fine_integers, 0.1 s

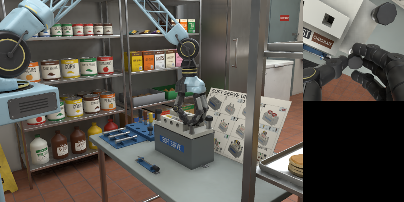R 623 -293 202, -2 -5 -100, 24 -97 5, 24, tips 0 -21 175, 30 6 173, 0 26 178, -30 7 173. Base. Camera -204 -892 527, 69 68 -23, 70 -72 -3
62280,-29278,20155,30692,3755,-459,2405,0,-2134,17475,3034,621,17293,0,2600,17848,-3034,677,17255,0,0,0

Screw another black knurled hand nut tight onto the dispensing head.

62587,-29529,20144,30865,-1497,-653,955,0,185,16333,3034,695,17259,0,311,17123,-3034,656,17249,0,-3,-4
